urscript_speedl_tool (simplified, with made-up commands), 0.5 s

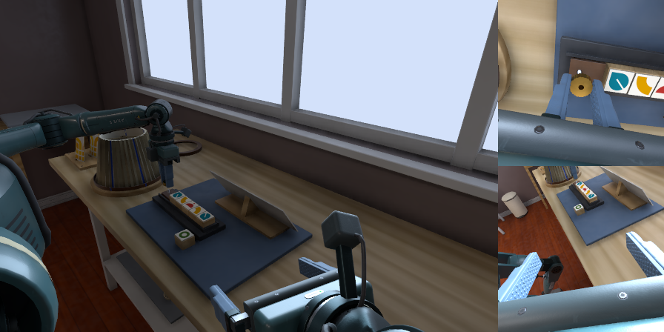R 19 278 280, -39 40 83, 91 2 42, 110. L -244 419 823, 0 100 -1, 61 -1 -80, 26. Base. Camera 502, 0 41 91, 100 0 0

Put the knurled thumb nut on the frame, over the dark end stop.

right: speedl(in_tool([0.000, 0.000, 0.000, 0.00, 0.00, 0.00]), a=5)
right: rq_move(0)
left: speedl(in_tool([0.001, -0.003, 0.001, 0.01, 0.01, -1.58]), a=5)
left: rq_move(203)
set_base([0.000, 0.000, 0.000])
